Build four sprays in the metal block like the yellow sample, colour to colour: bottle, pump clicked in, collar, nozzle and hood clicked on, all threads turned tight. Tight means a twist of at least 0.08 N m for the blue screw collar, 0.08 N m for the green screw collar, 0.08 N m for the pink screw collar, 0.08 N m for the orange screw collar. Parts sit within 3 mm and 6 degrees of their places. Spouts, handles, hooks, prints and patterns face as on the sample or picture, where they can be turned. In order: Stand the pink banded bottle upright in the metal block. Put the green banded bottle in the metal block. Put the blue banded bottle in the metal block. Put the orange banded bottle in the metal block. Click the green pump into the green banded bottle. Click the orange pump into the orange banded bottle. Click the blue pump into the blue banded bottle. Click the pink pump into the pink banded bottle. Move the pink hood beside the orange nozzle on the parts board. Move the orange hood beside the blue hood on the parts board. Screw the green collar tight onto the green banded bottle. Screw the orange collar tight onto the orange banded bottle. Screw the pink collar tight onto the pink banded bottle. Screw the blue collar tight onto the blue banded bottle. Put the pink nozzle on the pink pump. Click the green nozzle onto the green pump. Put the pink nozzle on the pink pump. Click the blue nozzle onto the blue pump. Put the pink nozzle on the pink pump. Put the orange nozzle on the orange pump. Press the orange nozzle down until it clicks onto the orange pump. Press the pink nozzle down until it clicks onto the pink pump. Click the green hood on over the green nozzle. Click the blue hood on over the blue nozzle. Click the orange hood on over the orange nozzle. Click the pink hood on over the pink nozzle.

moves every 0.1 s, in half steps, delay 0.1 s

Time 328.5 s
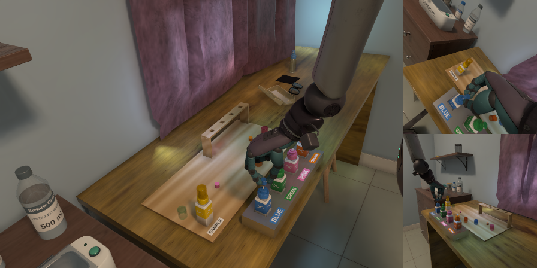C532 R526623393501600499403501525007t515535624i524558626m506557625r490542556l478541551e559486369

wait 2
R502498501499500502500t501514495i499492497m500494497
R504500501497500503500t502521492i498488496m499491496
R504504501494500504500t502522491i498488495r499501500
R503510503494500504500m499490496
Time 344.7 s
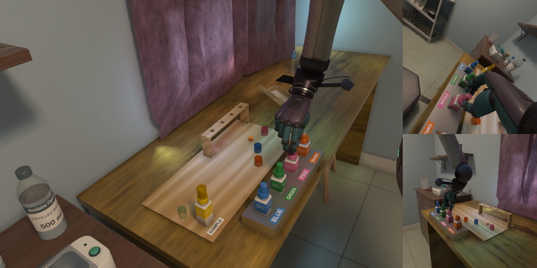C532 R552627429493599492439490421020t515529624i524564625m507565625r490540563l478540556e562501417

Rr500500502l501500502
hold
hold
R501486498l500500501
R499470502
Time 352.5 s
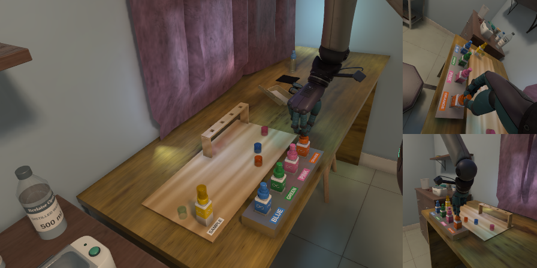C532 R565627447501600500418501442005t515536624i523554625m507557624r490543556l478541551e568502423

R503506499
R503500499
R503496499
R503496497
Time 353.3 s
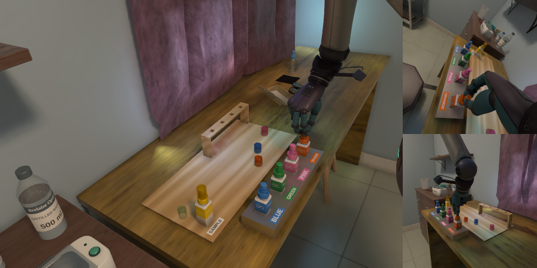C532 R566626447501600500418501442005t515536624i524554625m507558625r490543556l478541551e568501422

R502498501
hold
R502496501
R501494498
hold
R501496498
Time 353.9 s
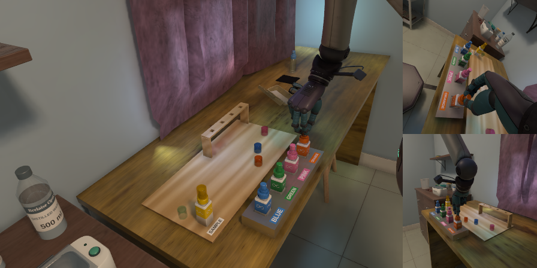C532 R566626447501600500419501442005t515536624i524554625m507558625r490543556l478541551e568501422

hold
hold
R503500499499504504500
R503502499498508506500
R504504500495514507500
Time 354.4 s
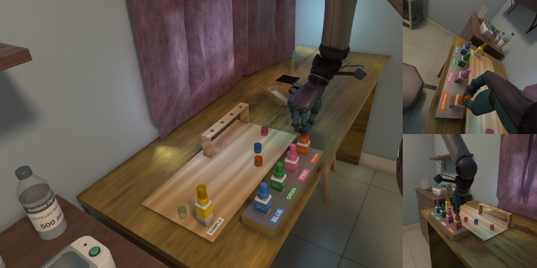C532 R565626447501600500418500442005t515536624i524554625m507558625r490543556l478541551e569501422

R502504501494518509500
R502504501495516507500
hold
hold
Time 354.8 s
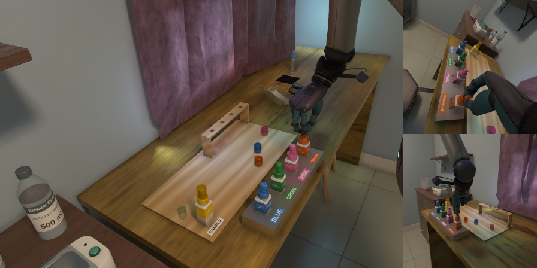C532 R566626447496600497413495450005t515536624i524554625m507558625r490543556l478541551e571501425

R503502499500502500500t502516495i499494498m499490496
Rt501505498i499498499m500497498
Rt500499500i500501500m500501500
Rt500497500i500503500m500503500
Rt500495500i500505500m500505500
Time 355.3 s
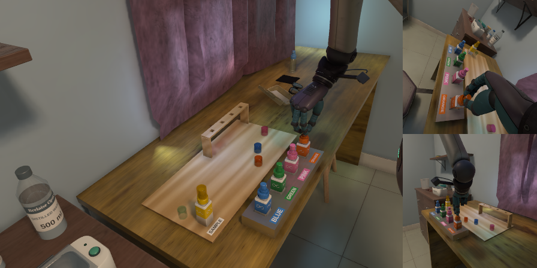C532 R566626447496600497413495452007t515534624i524555625m507559625r490543556l478541551e571501425

Rt500494500i500509500m500506500r500498503l500499501
Rt500496500i500509500r500499503l500498505
R501498498t500499500i500505500m499502500r500498507l500499504
Rr500499503l501499506
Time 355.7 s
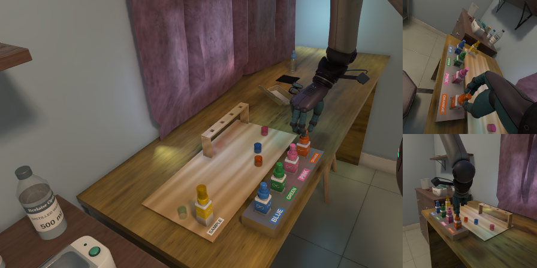C532 R566627447496600497412495452020t515529624i524563625m507565625r490542558l478540552e571502425

Rr500497504
Rm500499500r500498503l501499504
R501492498r500499503l500500502
R501484498l500500502
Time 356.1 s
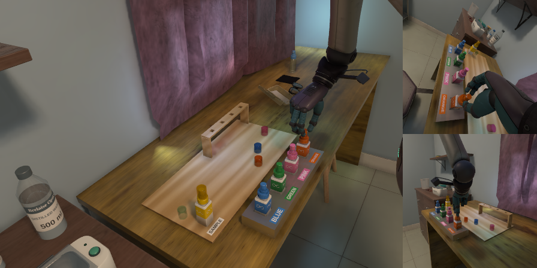C532 R566627447496600497413495452020t515529624i524564625m506565625r490539563l479539558e571502425

R501470498r500501501
R503462499r500501501
R503468499
R503482499r500500501
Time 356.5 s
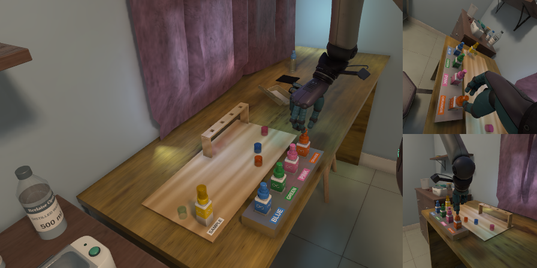C532 R566623447496600497412495452020t515529624i524564625m506564625r490540565l479539560e572499423

R500492500
hold
hold
hold
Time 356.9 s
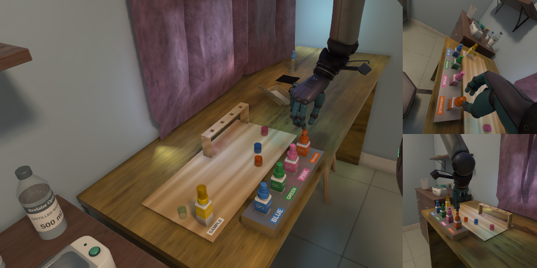C532 R566620447496600497412495452020t515529624i524564625m506564625r490540566l479539560e572497421

Ri500501501
Rt515504501i501512502m500505502r500500501
Rt539523492i503537499m500529505r499500517l500499504
Rt550542477i503564483m500561497r496527548l496508529
Rt537556461i502563473m498573483r491579547l488542544
Rt505557455i500542474m498556477r493599518l480577525
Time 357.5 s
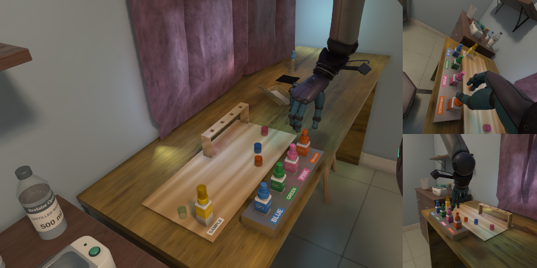C532 R566620447496600497413495452034t551547619i527599625m506592630r489540586l480538567e572497421

Rr496577489l481572501
Rt488519485i500507493m499510491l494547482
Rt492505497m500507492r500510491l500513491
Ri500502498r500507493l501507493
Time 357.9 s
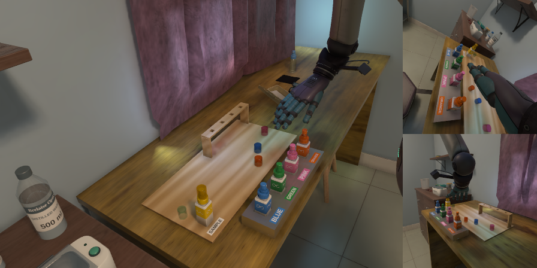C532 R565620447496600497413495452027t559603574i527642599m505648608r483638604l459616592e572497421

R500504500499508504500t498501500m500504496
R495510502497518507500
R487522506493544517500
R477536508492570527500
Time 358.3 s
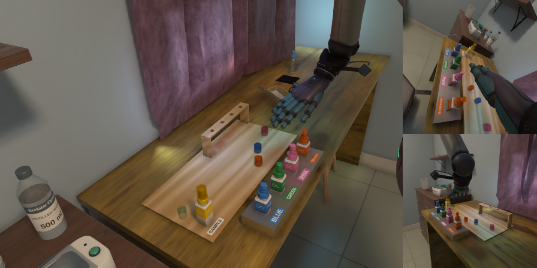C532 R565621447494600497411493455030t556604574i527643597m504653602r483645598l460623585e573498422

R471546508492592536500t501500500
R465552508496604542500
R463554507505608543500e522572569
R465554506511606539500t497501501e506592567
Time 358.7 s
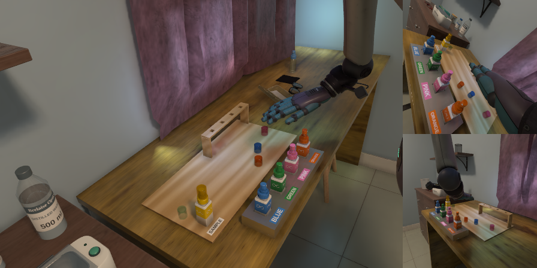C532 R559628449474597499403474501030t557604574i527644597m504653602r483645598l460623585e578503431

R476548506512588529500e493592555
R486540503512564520500e488584541
R494540500508538512500t499500500e487574532
R496544499t501499500
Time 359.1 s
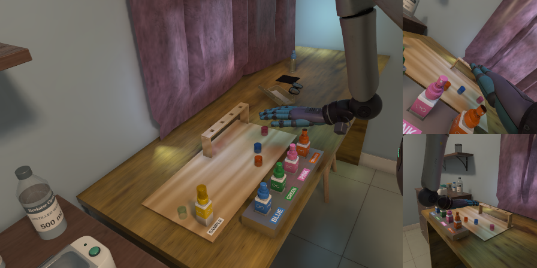C532 R553636451462590522424456547029t554604575i527644597m504653602r483645598l460623585e578517441

R500544500t501500500
R501542498
R501538498t501500500
R501536498
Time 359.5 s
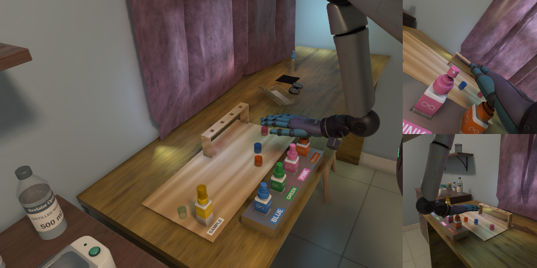C532 R553644451461588527429453552030t555604575i527644597m504653602r483645598l460623585e577528445

R503534499
R503538499500500500500t501500500
R501534498
Rt501500500
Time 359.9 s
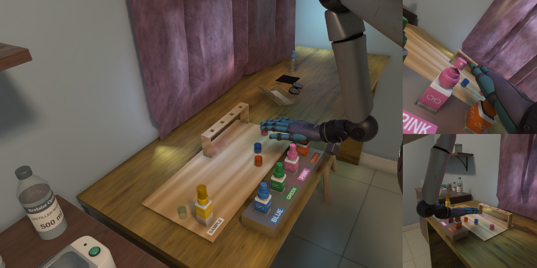C532 R553647451463589527428454552030t556604575i527644597m504653602r483645597l460623585e576531445

R500526500t499500500
R500514500
R497488501
R497460501
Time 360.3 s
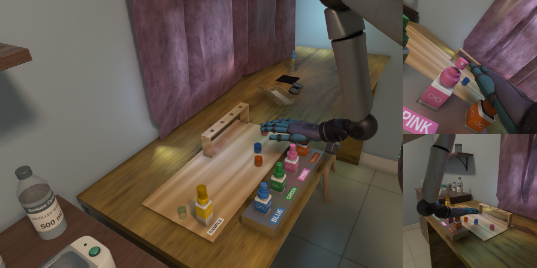C532 R553647451465590526427457552030t556604574i527644597m504653602r483645597l460623585e575530445

R499442502
R503438499
R503456497
R501476498
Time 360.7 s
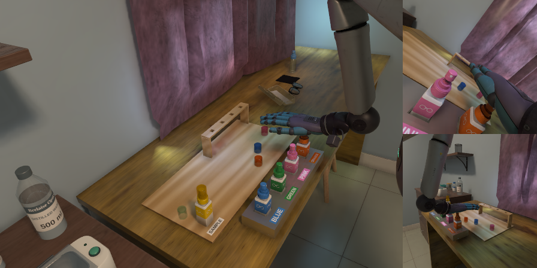C532 R553640451462589527428454552030t556603574i527644597m504653602r483645597l460623585e577523443

hold
hold
hold
R493496486
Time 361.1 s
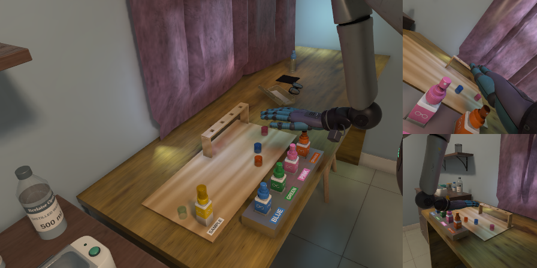C532 R553637451462588527428453552030t556603574i527644597m504653602r483645597l460623585e578520442

R480492468
R455490435
R437490408
R436504406
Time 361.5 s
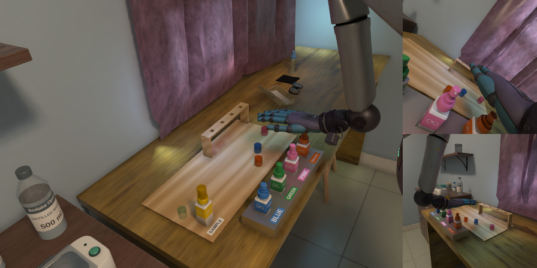C532 R548636445461588527429453552030t556603574i527644597m504653602r483645597l460623585e575520441

R452518425501500498500
R472536457
R488544482
R498546495
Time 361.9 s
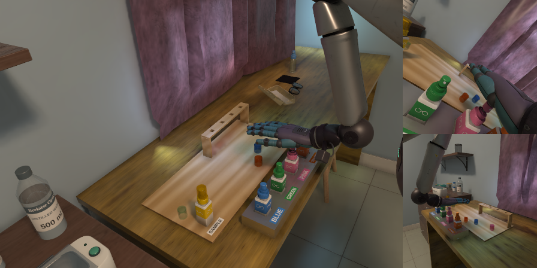C532 R540639433462589527428454552030t556603574i527644597m504653602r483645597l460623585e567525437

R501540498
R503536499
R503534499
R503534499
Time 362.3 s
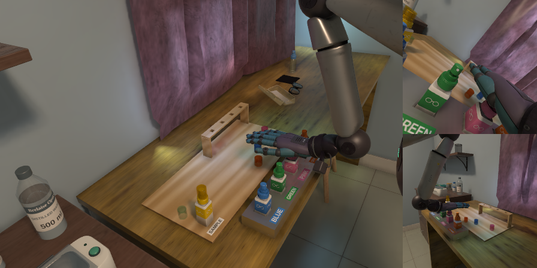C532 R539645433462588527428453552030t556603574i527644597m504653602r483645597l460623585e564533439

R502538501
R499534502
hold
R499522502
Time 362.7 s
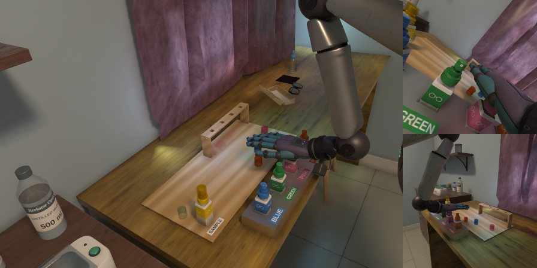C532 R540647433465590527427456552030t556603574i527644597m504653602r483645597l460623585e564534439

R499510502
R497484503
R499456504
R499438502
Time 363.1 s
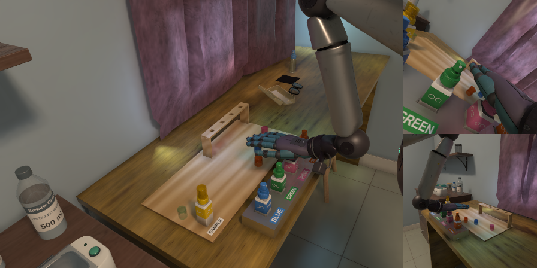C532 R540646433465590526427456552030t556603574i527644597m504653602r483645597l460623585e564533438

R503438499
R503456499
R500478500501500503500
R500492500
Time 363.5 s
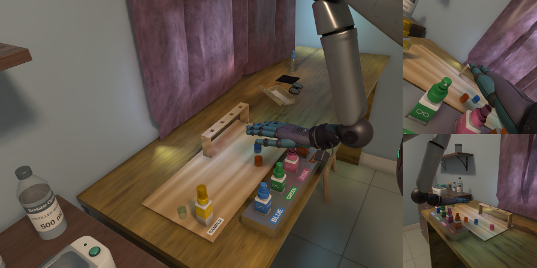C532 R540637433463589527428454552030t556603574i527644597m504653602r483645597l460623585e566524437

hold
hold
R503488499
R503470499
R503434499
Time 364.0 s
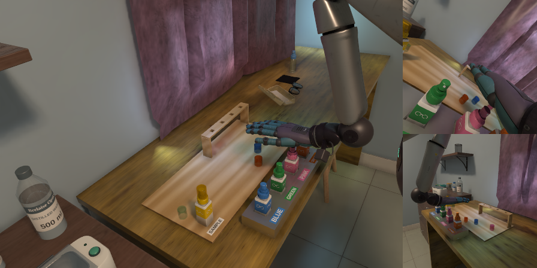C532 R539636433462588527428453552030t556603574i527644597m504653602r483645597l460623585e566523436

R503404499
R503396499
R503408499
R503440499
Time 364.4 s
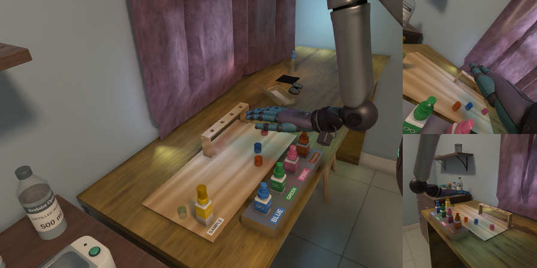C532 R539623433462588527428453552030t556603574i527644597m504653602r483645597l460623585e571507430

hold
R500490500
hold
hold
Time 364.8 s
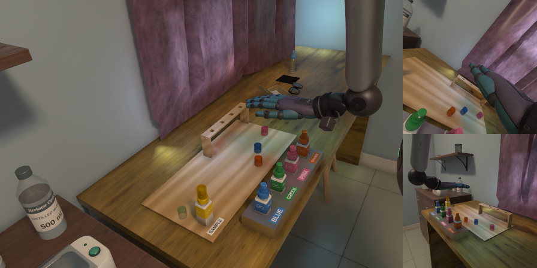C532 R540616433462588527428453552030t556603574i527644597m504653602r483645597l460623585e576498425

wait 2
Rt510493504i500495505m500498502r500498502
Rt522468520i499484515m501487511r500480515l501492508
Rt514438538i498471523m501474518r504428519l507458520
Rt481414546i497470521m502461520r507401486l516424502
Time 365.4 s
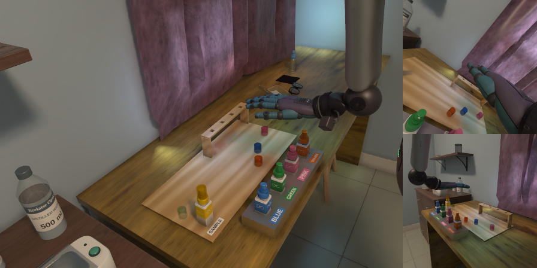C532 R539615433462588527428453552033t566596579i527638602m505650605r483641602l460622586e576497425

Rt442412531i498480512m501465513r507419453l517426470
Rt445444515i499488506r504463450l507456458
Rt464467499l506489469
Rr500500493l505500492
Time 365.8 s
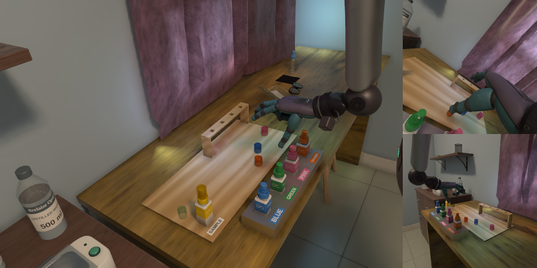C532 R539615433462588527428453552094t529500626i524609623m506608625r490540574l475538571e576498425

Rt495493498i500498501r500500498l502500496
R504500501t497508501i500494502m500494500l501500498
R507498503499492497500t498517501i500488501m500488500
R513494510496484494500t499516501i500489501m500488500
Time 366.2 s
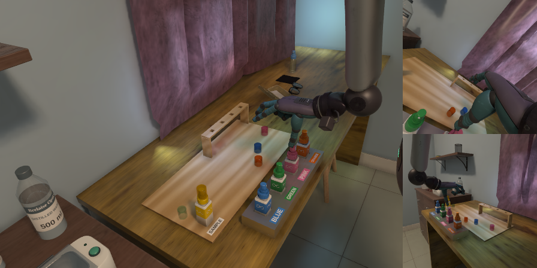C532 R539615433462588527428453552096t516489623i524605625m506605625r490540567l479539560e576498425

R527488519492466488500t500511500i500490500m500488500
R541486527490448481500t500512500i500490500m500488500
R553486534491436475500t500515500i500489500m500488500
R561494537493430469500t500515500i500490500m500488500
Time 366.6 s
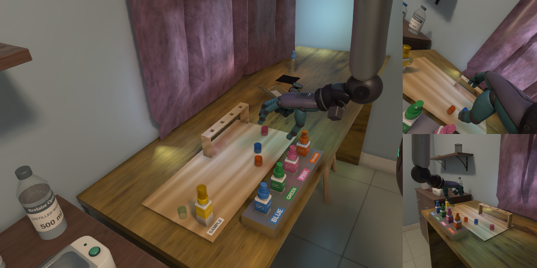C532 R542614435463591518418459540068t515507625i524591626m506589625r490540566l479539560e584491423

R564502540494426465500t500511500i500490500m500488500e525478480
R567516542498420461500t500509500i500489500m500488500e482502491
R574532542502410458500t500508500i500488500m500488500e457524506
R571542539505412459500t500502500i500488500m500495500
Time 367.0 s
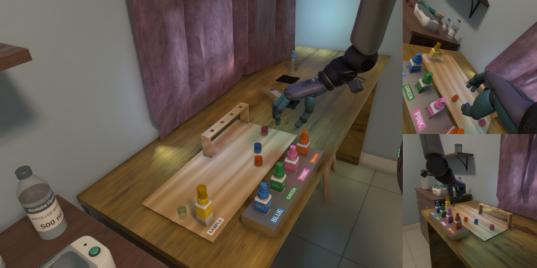C532 R553614441477597501403477502038t515523625i524577626m506574626r490540566l479539560e591486420

R561540531507426466500t500503500i500493500m500495500
R543528521507448477500t500502499i500498499m500498499
R524514510505472487500t501510497i499496498m500494498r500500498l500500498
R510506502502488494500t500504499i500496499m500498499r500500499l500500499
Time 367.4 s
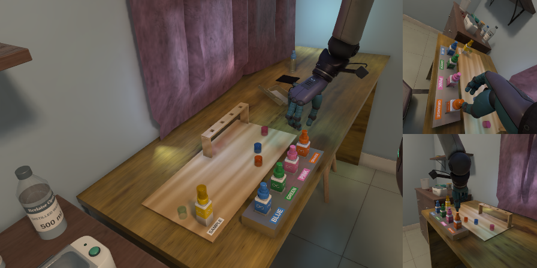C532 R564621447497600499409497458024t515527625i524566626m506567625r490540566l479539560e584492423

Rt501510498i499493499m500495499r500500498l500500498
Rt501515495i499491498m500493497r500500497l501500497
Rt499495501i500503501m500502501r500500501l501500501
hold
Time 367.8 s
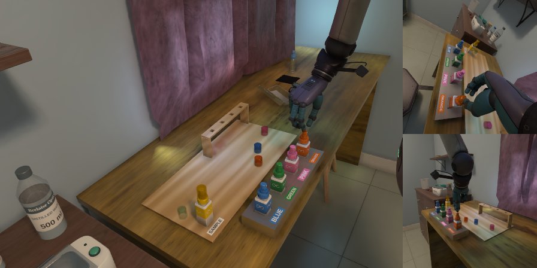C532 R565622447500600500412500453007t516538622i523560624m506561623r490540564l478539558e583493424

Ri501507502r500500502l500500502
Rr500500501l500500501
R501498498503500497500
R500498496507500494500
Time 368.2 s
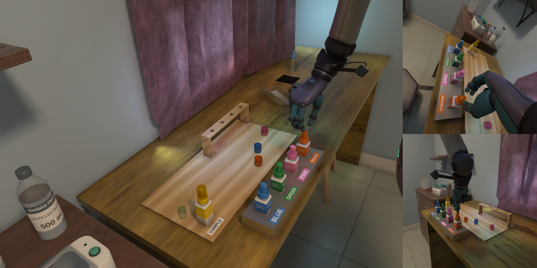C532 R565622447500600500411500454021t515529624i523565625m506565625r490540566l479539559e583493424

R498500495514500486500
R497504492520500482500
R496512494519500484500
R498520495513500488500
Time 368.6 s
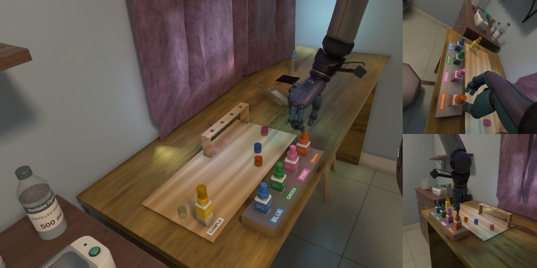C532 R565622447506600507412509454022t515528624i523565625m506566625r490540566l479539559e581490420

R501524498
R503522499t500504500i500495500m500496500
R503514499
Ri500495500m500495500
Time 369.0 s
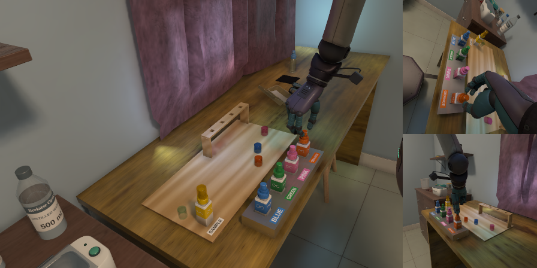C532 R565626447512599512412516455021t515529624i524564626m506565625r490540566l479539559e578491419

Rt500503500i500494500m500495500
Rt500503500i500495500m500495500
Ri500494500m500495500
Rt500499500i500494499m500495500
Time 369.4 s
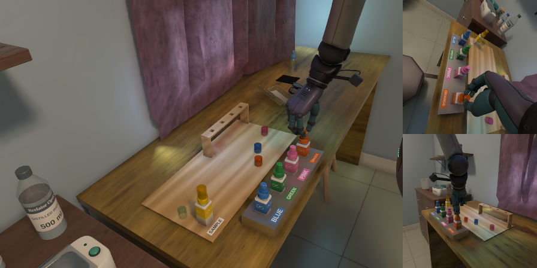C532 R565627447512599512412516455010t515533624i524557626m506559625r490540566l479539559e578492419

Rt501503499i500497499m500499499
Rt501511497i499497498m500497498r500501498l500501498
Rt502518495i498496498m500496497r500500497l501500497
R501500498t502516495i498494497
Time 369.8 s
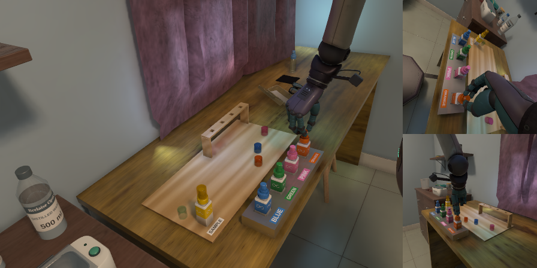C532 R565627447512599512412516455008t515533624i524555625m506557625r490540566l479539559e578492419

R501502498499502502500i498492497m500493497r500500497l501500497
R502502501496500505500r500500497
R504502501490500509500l500500498
R505500504483498515500r500500497l500500498
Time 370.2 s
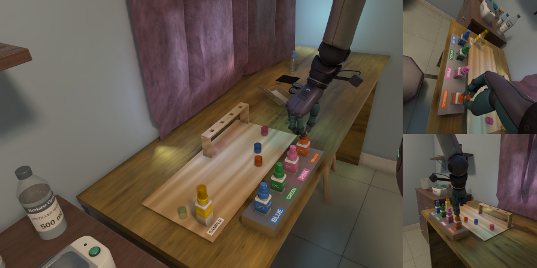C532 R565627447511599512412515455006t515535624i524555625m506557625r490540562l479539555e578492420

R507500505480500518500
R505500504483500515500r500501497l500501498
R504500501
hold
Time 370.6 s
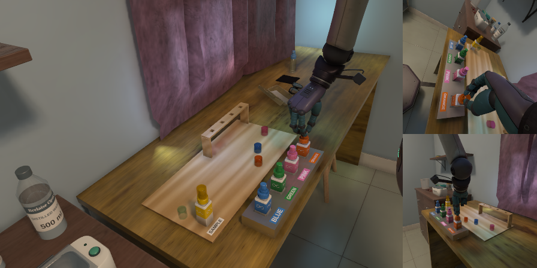C532 R565627447502600502411503454006t515535624i524555625m507557625r490540559l479540553e581495425

Rt501510497i499494498m499495498l500500499
Rt500503499i500498499m500498499l500499500
Rt500499500i500501500m500501500r500500501l500500501
R501494498t500497500i500504500m501504500
R501486498t500495500i500507500m500507500
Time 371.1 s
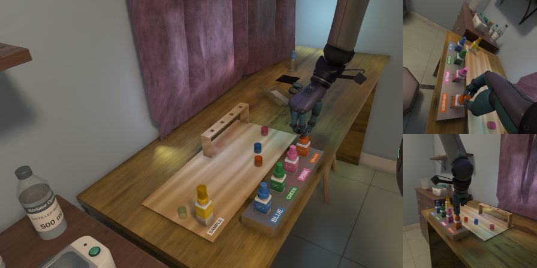C532 R565627447501600500411501454008t515534624i524556625m506558625r490541558l478540552e581496426

R501474498t500493500i500510500m500508500r500500503l500499503
R503468499t500496500i500507500m500505500r500500504l500499504
R503474499i500503500m500502500
R502484501r499500503l501500504
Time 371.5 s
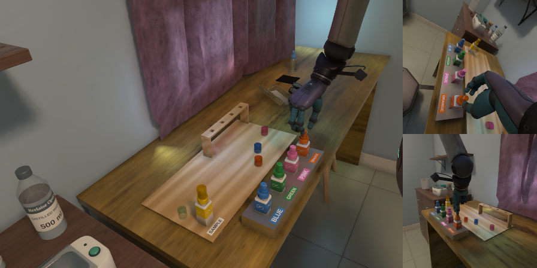C532 R565624447501600500411501454023t515528624i524565625m507566625r491540561l478539555e582493424

Rl501500502
Rr500500502
R501498498r500500502l500500501
hold
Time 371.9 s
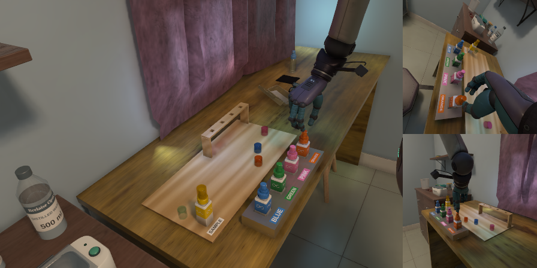C532 R565622447501600500411501454023t515528624i524565625m507566625r490540565l479539559e582492423

hold
R501498496
R494494489500498500500
R484490474
R462486444499494502500
R443488417499490502500
